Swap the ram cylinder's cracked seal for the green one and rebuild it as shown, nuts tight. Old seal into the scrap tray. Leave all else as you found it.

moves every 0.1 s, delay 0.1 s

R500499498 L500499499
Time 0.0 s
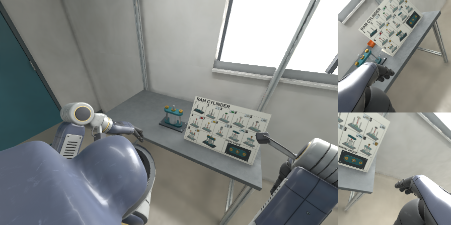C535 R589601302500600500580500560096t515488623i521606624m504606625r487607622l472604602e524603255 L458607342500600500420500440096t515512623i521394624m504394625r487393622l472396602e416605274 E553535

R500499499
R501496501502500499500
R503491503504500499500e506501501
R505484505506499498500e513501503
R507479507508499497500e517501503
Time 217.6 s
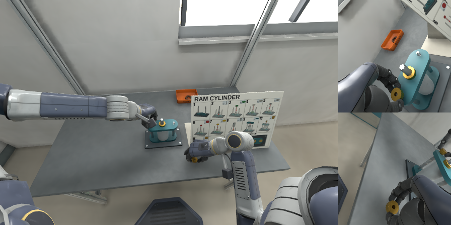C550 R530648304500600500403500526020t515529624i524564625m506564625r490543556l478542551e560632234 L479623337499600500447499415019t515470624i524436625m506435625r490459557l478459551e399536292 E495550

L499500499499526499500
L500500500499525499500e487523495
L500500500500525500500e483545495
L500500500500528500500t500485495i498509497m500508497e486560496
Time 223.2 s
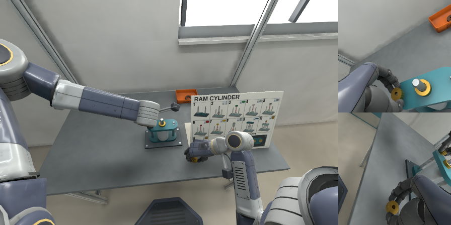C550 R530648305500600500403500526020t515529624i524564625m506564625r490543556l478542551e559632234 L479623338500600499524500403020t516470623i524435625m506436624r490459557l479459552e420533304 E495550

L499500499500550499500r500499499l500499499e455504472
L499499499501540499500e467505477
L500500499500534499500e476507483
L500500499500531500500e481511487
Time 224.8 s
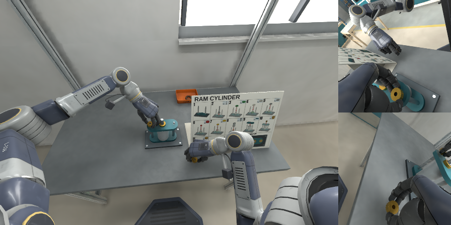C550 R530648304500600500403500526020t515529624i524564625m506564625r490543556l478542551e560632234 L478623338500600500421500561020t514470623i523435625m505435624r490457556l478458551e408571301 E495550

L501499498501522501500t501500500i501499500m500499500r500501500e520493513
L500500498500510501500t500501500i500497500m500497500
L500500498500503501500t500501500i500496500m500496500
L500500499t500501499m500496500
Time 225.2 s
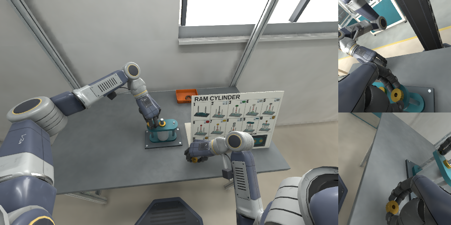C550 R530648304500600500403500526020t515529624i524564625m506564625r490543556l478542551e560632234 L478623338501600500435501576025t515472624i524433625m505433624r490458556l478458551e413570305 E495550

Lt500501499m500498500
hold
hold
L500499499501476500500
L499499499501453500500t500502501r500501503l500502503e460505474
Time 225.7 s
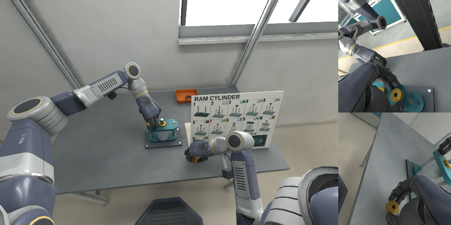C550 R530648304500600500403500526020t515529624i524564625m506564625r490543556l478542551e559632234 L479623338500600500431500573029t515474623i524430625m505430624r490458556l478458551e413570305 E495550

L498499498500444500500i500499500r500501504
L499499498500444499500t500502501m500499501r500501504l500501503e462498468
L500499499500450499500m501499501r500501504l501501504
L501499501500456499500r500500504e480479482
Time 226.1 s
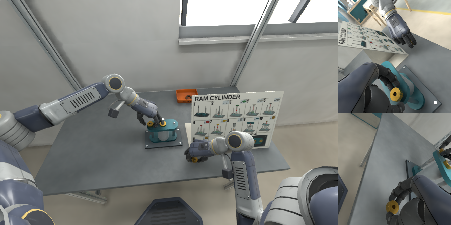C550 R531648305500600500403500526020t515529624i524564625m506564625r490543556l478542551e560632234 L478623338499600500400499500031t514476624i524429625m506430625r490459560l478460554e396570293 E495550

L502500499500461499500t501501500m500499500r500500502
L501499498501465500500r500500502l500500502e492468494
L501499498500468500500r500500502e500463501
L501499498500469500500l500500502
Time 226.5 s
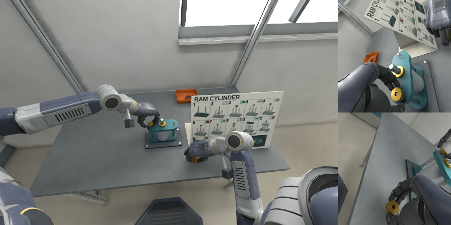C550 R530649305500600500403500526020t515529624i524564625m506564625r490543556l478542551e560632234 L478623338499600500416500446033t515477624i524429625m506429625r490460564l479461558e389560287 E495550

L501500498500469500500r500500501
Ri498491498m500493498 L500500499500467499500r500500501
L500499500500465499500e512508513
L501499500500461500500
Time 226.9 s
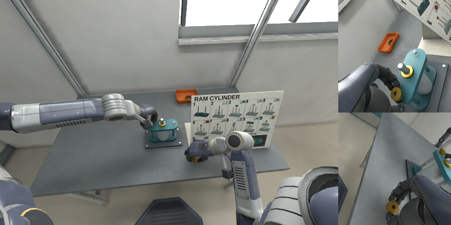C550 R530648305500600500403500526020t515529624i523565625m506565625r490543556l478542551e560632234 L478623337500600500457500410033t515477624i524429625m506429625r490460566l478461559e393553291 E495550

L501499499500453500500e531511529
L501499500500446500500
L501499500500443501500e551513535
L501500499500443501500e553514530
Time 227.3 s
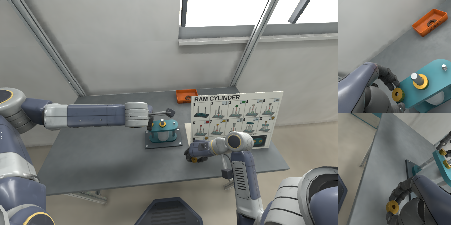C550 R530649305500600500403500526020t515529624i523565625m506565625r490543556l478542551e560632234 L479623338501600500522499402033t515477624i524429625m506429625r490459566l478461559e404558300 E495550

L501501498499444501500e553497525
L500501498499444501500t500499500i500499500e553473519
L499499499499443501500t500493499i500502500m500503499r500500499l500500499e550461512
L500498498499443501500t500495500i500505500m500505500r500501500l501500500e547463506
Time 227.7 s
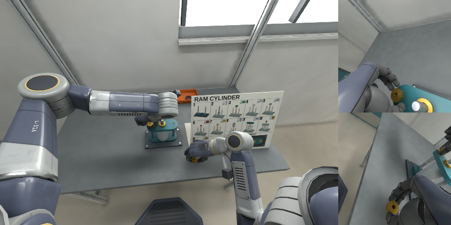C550 R530648305500600500403500526020t515529624i523565625m506565625r490543556l478542551e559632234 L478623338501600501592500461031t515475624i524429625m506429625r490459566l478461559e431551312 E495550

L500498498499443500500e541470502
L500498499499452500500t501495499i500501500m500501500r500500499e530479499
L500499500499474499500t502487496i499503499m500503498r500500497l500500498
L500499500500492499500t502481494i499505498m500506497
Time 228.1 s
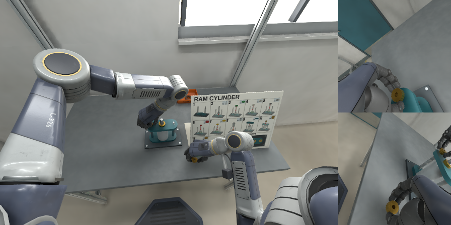C550 R530648305500600500403500526020t515529624i523565625m506565625r490543556l478542551e559632234 L478623338500600501597500523024t515472624i524433625m506433625r490460565l479461559e442542312 E495550

Lt502484495r500500497l500500497
L498499498499509500500t502483495i499508498m500508498r500500497
L498499498499530500500r500500497l501499498e495488497
L498499499500547500500t502482495r500500497l501499498
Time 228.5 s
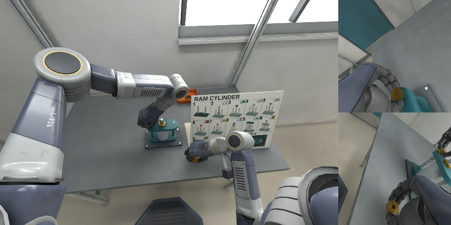C550 R530648304500600500403500526020t515529624i523565625m506565625r490543556l478542551e559632234 L479623338500600500599500515020t516470623i523434624m506435624r491460561l479461556e443542312 E495550

L498499499500554500500r500500497l500499498e483478492
L498499499500555500500t501482494r500499497l500500498e473484491
L498499499500555500500l500500498
L498499499500555500500e453502489
